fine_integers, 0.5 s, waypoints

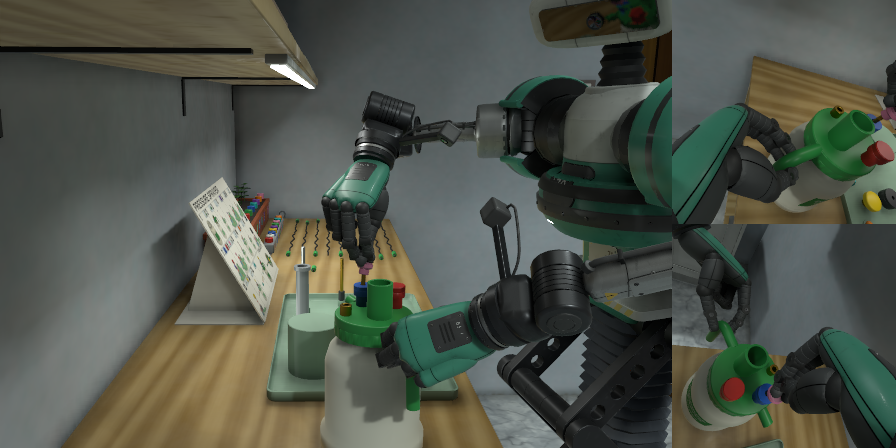R 442 70 259, -1 0 -100, 63 78 0, 0, tips 14 56 118, 20 38 117, 5 39 117, -10 43 56, -22 42 51. L 411 193 180, -6 -81 -58, -99 -4 17, 11, tips 15 -35 124, 23 -61 125, 5 -61 125, -10 -43 56, -22 -42 50. Base. Camera 622 860 474, -17 -96 -20, -98 17 1
44200,7040,25932,-10470,-29567,50,0,1414,5574,11803,1998,3787,11745,489,3875,11665,-991,4283,5628,-2188,4157,5101,41076,19349,17976,17124,-15092,7073,1110,1470,-3472,12373,2297,-6085,12496,518,-6080,12501,-1006,-4279,5588,-2193,-4218,5046,0,0,0

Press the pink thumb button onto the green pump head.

44373,6636,26317,-10476,-29516,177,0,2408,9272,8403,1610,2345,10864,251,2517,10717,-998,4312,5657,-2170,4153,5064,41216,19388,17950,17117,-15065,7036,0,1920,-6482,10976,2134,-4418,11830,497,-4500,11770,-1053,-4228,5653,-2156,-4218,5041,4,13,3
